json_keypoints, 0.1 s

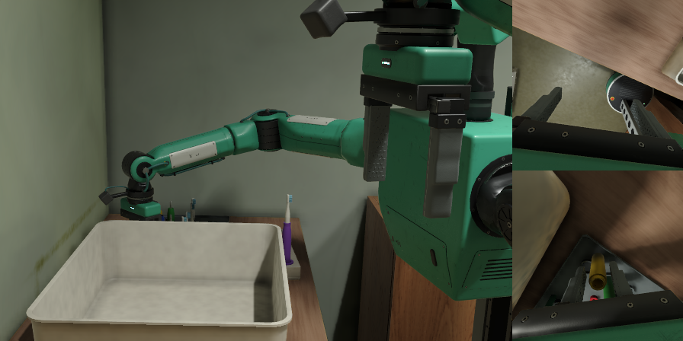R 616 -522 56, -1 0 -100, 54 -84 -1, 38. L 432 488 474, 0 0 -100, 0 -100 0, 110. Base. Camera 685 968 606, -23 -95 -23, -97 23 2
{"right": {"points": [616.9, -522.1, 176.3, 600.5, -497.4, 56.5, 631.4, -545.9, 56.1]}, "left": {"points": [432.1, 488.3, 594.2, 431.8, 423.2, 474.2, 431.8, 553.2, 474.2]}, "base": [0.0, 0.0, 0.000]}

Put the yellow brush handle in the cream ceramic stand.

{"right": {"points": [616.4, -520.7, 176.3, 605.6, -505.4, 56.3, 625.8, -537.1, 56.4]}, "left": {"points": [432.0, 488.1, 594.1, 431.8, 423.0, 474.1, 431.7, 553.0, 474.0]}, "base": [-0.1, 0.0, 0.000]}
